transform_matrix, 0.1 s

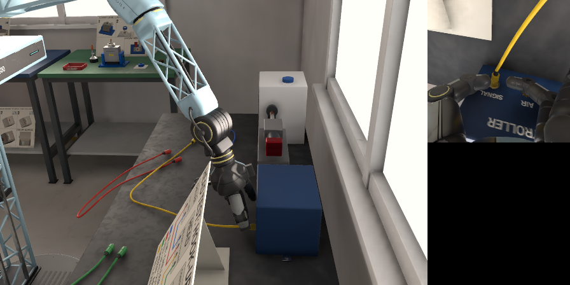R 889 -273 62, 31 -16 -94, -5 98 -19, 26, tips 0 -26 158, 30 125 157, 0 23 160, -30 125 157. Camera 910 -1201 749, -10 90 -43, 100 9 -4
matrix: -0.948 -0.052 0.313 0.889 -0.107 0.981 -0.161 -0.273 -0.298 -0.186 -0.936 0.062; gripper: 0.026; thumb: 0.000 -0.026 0.158; index: 0.030 0.125 0.157; middle: 0.000 0.023 0.160; ring: -0.030 0.125 0.157

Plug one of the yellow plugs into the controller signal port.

matrix: -0.951 -0.068 0.303 0.884 -0.122 0.979 -0.166 -0.260 -0.285 -0.195 -0.938 0.082; thumb: 0.000 -0.026 0.157; middle: 0.000 0.024 0.160; ring: -0.030 0.124 0.157
